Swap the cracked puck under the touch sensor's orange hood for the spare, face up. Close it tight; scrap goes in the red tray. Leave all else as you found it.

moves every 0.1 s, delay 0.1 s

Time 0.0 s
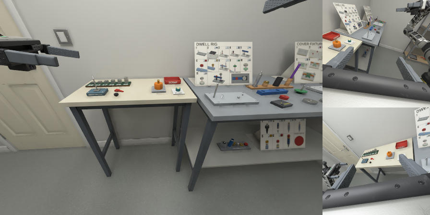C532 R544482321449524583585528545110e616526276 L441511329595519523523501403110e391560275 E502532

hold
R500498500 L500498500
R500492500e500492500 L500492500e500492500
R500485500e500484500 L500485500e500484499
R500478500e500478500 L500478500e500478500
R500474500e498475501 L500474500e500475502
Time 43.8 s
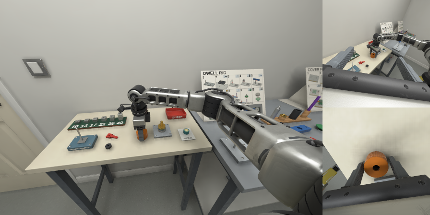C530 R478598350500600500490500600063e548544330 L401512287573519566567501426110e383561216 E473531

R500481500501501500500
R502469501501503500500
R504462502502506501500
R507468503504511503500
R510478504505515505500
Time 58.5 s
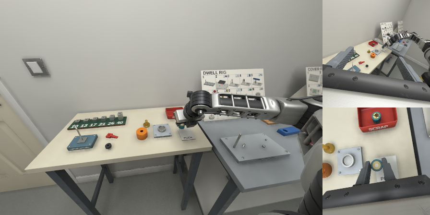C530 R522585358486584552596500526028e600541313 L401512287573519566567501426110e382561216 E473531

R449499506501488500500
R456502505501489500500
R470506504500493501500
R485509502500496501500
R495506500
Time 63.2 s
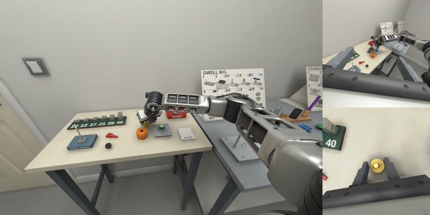C530 R480594371472584547585500552016e566547329 L401511287573519566567501426110e382560216 E473531

hold
hold
hold
R500492500
R501483499
R506473497500501501500
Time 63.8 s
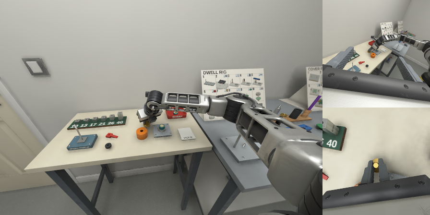C530 R480591371471584547585500553013e566546329 L401511287573519566567501426110e382560216 E473531

R515469493500503501500
R527475486500505500500
R537487481500506499500
R539496480500506500500
R534501483499505500500
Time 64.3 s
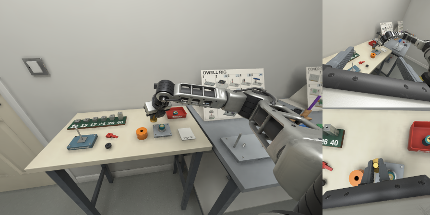C530 R495581364475583549589500545013e580542325 L401511287573519566567501426110e382560216 E473531

R523506489499503500500
R512508494500502500500
R504506497
hold
hold
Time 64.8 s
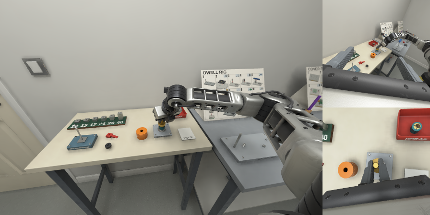C530 R502583360477583550591500542013e586543322 L401511287573519566567501426110e382560216 E473531

R500504500
R500508500
R500509500
R500508500
R500505500
hold
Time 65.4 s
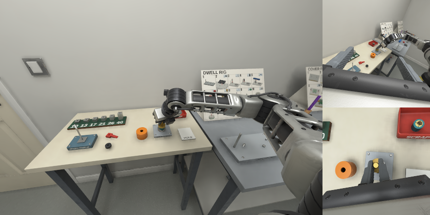C530 R502587360477583550591500542013e586544322 L401511287573519566567501426110e382560217 E473531

hold
R500501500499500500527
hold
R500500500500500500500
R500500500
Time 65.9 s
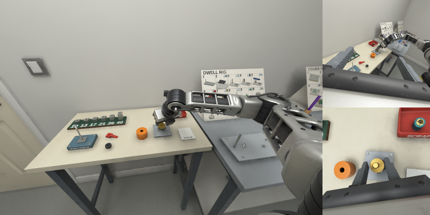C530 R502587360477584549591500542040e586544322 L401512287573519566567501426110e382560216 E473531

R500495500
R500487500
R499481500500498499500
R497481499499496497500
R493485497498492494500
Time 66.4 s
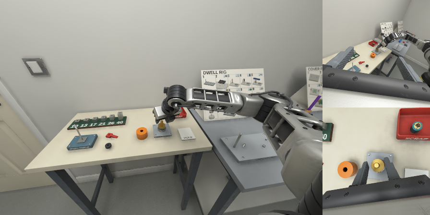C530 R502582360477584549590499544040e585542323 L401511287573519566567501426110e382560216 E473531

R490491496496488492500
R488496495496485491500e486491507
R488499495496484490500
R488500495496484490500
R488500495495484491500
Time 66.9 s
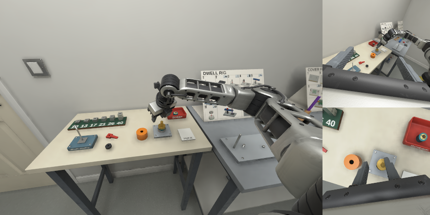C530 R496579358480590538576489565040e576539326 L401512287573519566567501426110e382561216 E473531

R488500495495484492532
R488500494495484492500
R488501494495483492500
R488500495495483493500
R489500495495483493500
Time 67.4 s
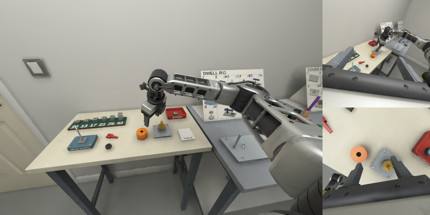C530 R489579355485596524550487586072e567537329 L401512287573519566567501426110e383561216 E473531

R489501495495483493500
R489502495495484493500
R488502495495484494500
R488503495495483494500
R489504495495483494500
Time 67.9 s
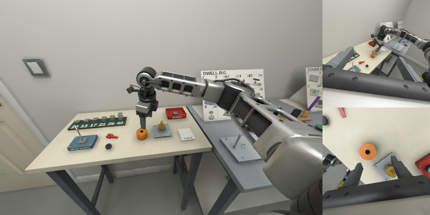C530 R483580352492599510519491598072e556536331 L401512287573519566567501426110e383561216 E473531

R490505495495484495500
R491507496495485496500
R493510497496488497500
R495511498497493498500
R497509499498497499500
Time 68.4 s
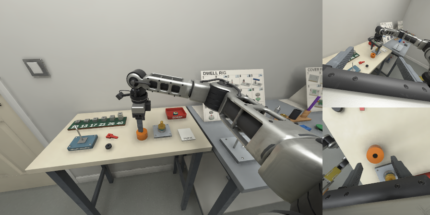C530 R479584350499600501492499600072e548538331 L401512287573519566567501426110e383561216 E473531

hold
R500501500
hold
hold
R500507500
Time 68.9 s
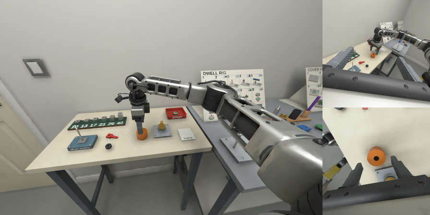C530 R478586350500600499491501600072e547538331 L401512287573519566567501426110e383561216 E473531

R500516501
R501524501
R501526500
R500521500
R500513500501500500500
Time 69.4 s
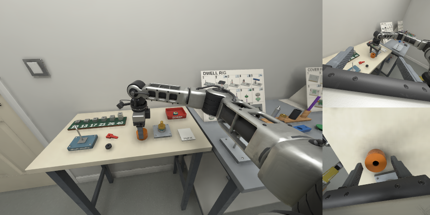C530 R478596350500600499491501600072e548543331 L401512287573519566567501426110e383561216 E473531

R500506500
hold
R500500500
R500500500500500500460
R500500500500500500460
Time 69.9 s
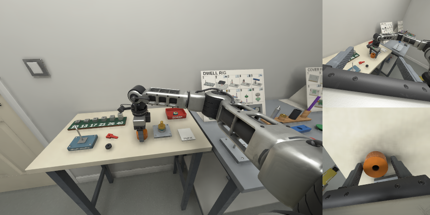C530 R478598350500600500491500600072e548544330 L401512287573519566567501426110e383561216 E473531

R500500500500500500460
R500500500500500500490
R500500500500500500490
R500500500500500500490
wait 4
R500491500
R500480500500499500500
R503465501500496500500
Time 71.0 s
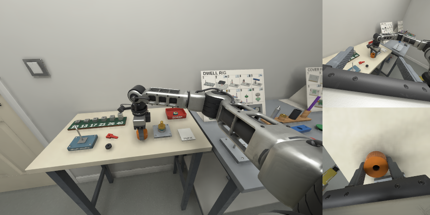C530 R478596350500600500491500600051e548542331 L401512287573519566567501426110e383561216 E473531

R508457503500493500500
R514461505500488500500
R518472507499483500500
R521484508499481499500
R522492508500481499500
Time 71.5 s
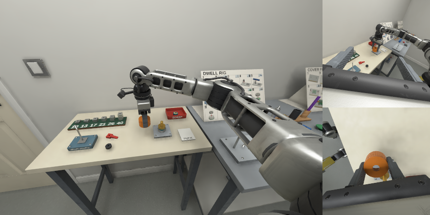C530 R485578352500600500470500595051e554535331 L401512287573519566567501426110e383561216 E473531

R521497508500481500500
R521499508500481500500
R521500508500481500500
R521501508500482500500
R519501507500483500500
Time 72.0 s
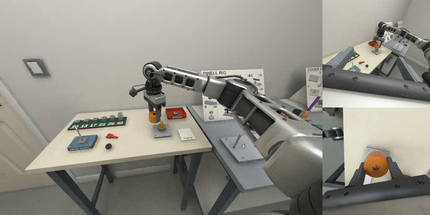C530 R496577357500600500438500579051e563535330 L401512287573519566567501426110e383561216 E473531

R516503506500485500500
R511505504500490500500
R507506503500494500500
R503504501
hold
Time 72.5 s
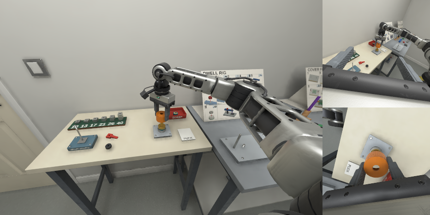C530 R503579359500600500424500565051e567536329 L401512287573519566567501426110e383561216 E473531

hold
hold
R500506500
R500513500
R500520501
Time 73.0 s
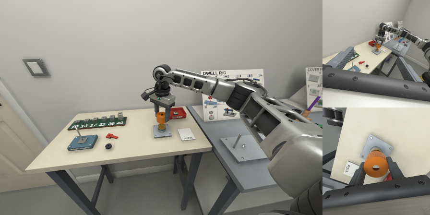C530 R503582359500600500424500565051e568537329 L401512287573519566567501426110e383561216 E473531

R500522500
R500517500
R500512500
R500508500
R500508500
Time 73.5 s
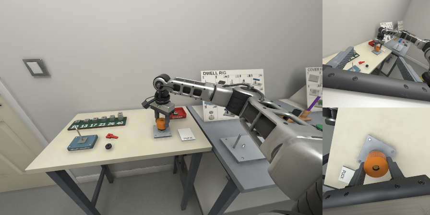C530 R503590359500600500424500565051e568540329 L401512287573519566567501426110e383561216 E473531

R500508500
R500508500
R500507500
R501507501
hold
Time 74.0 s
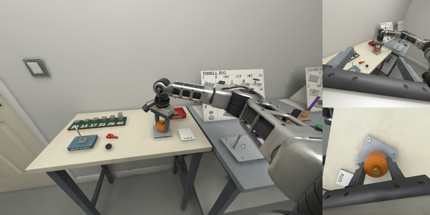C530 R503594359500600500424500565052e568542329 L401512287573519566567501426110e383561216 E473531

hold
R500501502
hold
R500501502500504500500
R501501502500522500500
R501501502500542500500
R500501502500552500500e501499500
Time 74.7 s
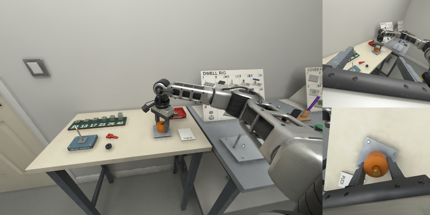C530 R503594359500600500439500579051e568543329 L401512287573519566567501426110e383561216 E473531

R500501502500555500500
R500501502500555500500
R500501503500554499500
R500501503500554499500
R500501503500555500500
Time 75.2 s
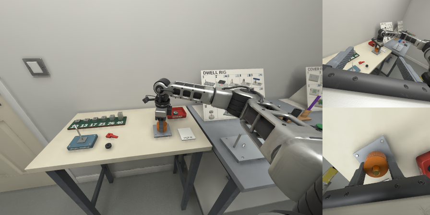C530 R503593359500600500533500594051e568542329 L401512287573519566567501426110e382561217 E473531

R500501503500555500500
R500501503500555500500
R500501503500555500500
R501501504500554500500e500500500
R501501504500554500500e498498501
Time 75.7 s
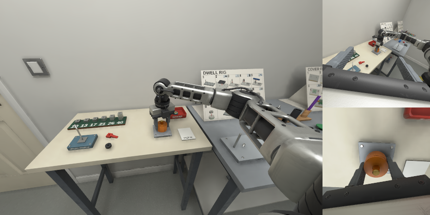C530 R503593359500600500597500523051e568543329 L401512287573519566567501426110e382561217 E473531

R501501504499555500500
R501501504499555500500
R501501504500555500500
R502501504500555499500
R502501504500555499500
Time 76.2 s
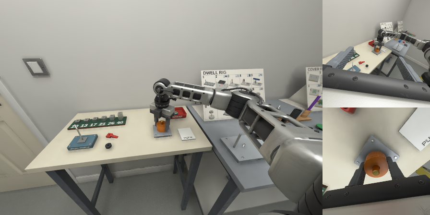C530 R502593359500600500572500431051e568544329 L401512287573519566567501426110e382561217 E473531

R502501503500555499500
R502501503500551499500
R502501503500532499500
R502501503500512499500
hold
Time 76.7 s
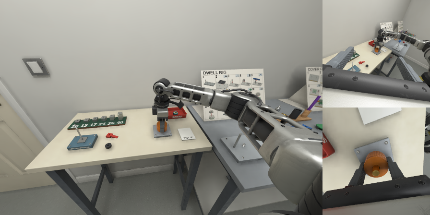C530 R502594359500600500503500400051e568545329 L401512287573519566567501426110e382561217 E473531

hold
R500500501500500500500
hold
hold
hold
R500500500
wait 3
R500500500500500500514
R500500500500500500510
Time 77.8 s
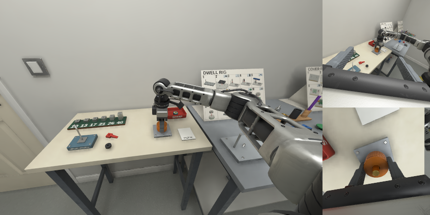C530 R502593359499600501502501400056e568545328 L401512287573519566567501426110e382561216 E473531

hold
hold
R500500500500495500500
R501501501500476499500
R502501502500456499500
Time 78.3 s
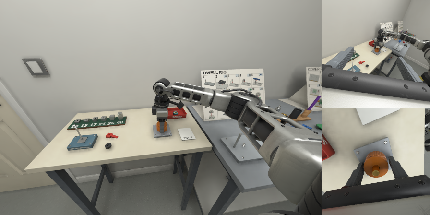C530 R502594359500600501510501400061e568544328 L401512287573519566567501426110e382561216 E473531

R501501502500446500500
R500500501500444500500
R500500500500444500500
R500500500500444500500
R500500500500444500500
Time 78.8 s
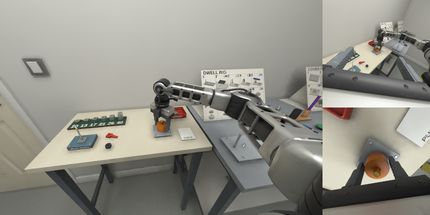C530 R503594359500600500589500454061e568544329 L401512287573519566567501426110e382561216 E473531

R500500500500444500500
R500500500500444500500
R500500500500444500500
R500500500500444501500
R500500500500444501500
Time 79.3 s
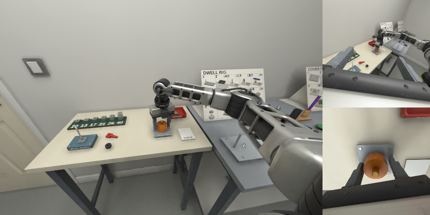C530 R503594359500600500584500554061e568543329 L401512287573519566567501426110e382561216 E473531

R500500500500444500500
R500500500500444500500e501495500
R500500500500444500500
R501500500500444500500
R500500500500444500500
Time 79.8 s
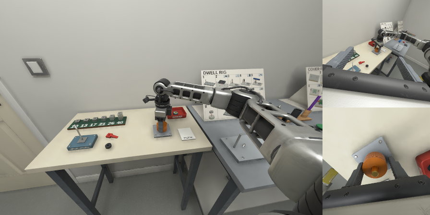C530 R503594359500600500496500600061e568542329 L401512287573519566567501426110e382561216 E473531

R500500500500444500500
R500500500500444500500
R500500500500444501500
R500500500500444501500
R500500500500444500500
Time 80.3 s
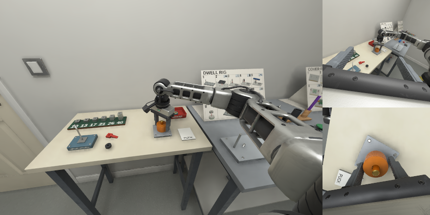C530 R503594359500600500412500547061e568542329 L401512287573519566567501426110e382561216 E473531

R500500500500444500500
R499500500500444500500
R500500500500444500500
R500500500500449500500
R500500501500469500500
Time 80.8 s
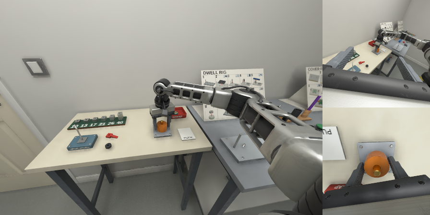C530 R503594359500600500415500447061e568542329 L401512287573519566567501426110e382561216 E473531

hold
R500500500
R500500500500500500460
R500500500500500500460
R500500500500501500460
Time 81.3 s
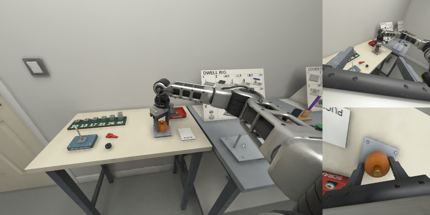C530 R502594359500600499426499433053e568542329 L401512287573519566567501426110e382561216 E473531

R502500501501501500490
R502500501501506500490
R502500501500526499490e501495500
R502500501500546499500
R502500501500555499500
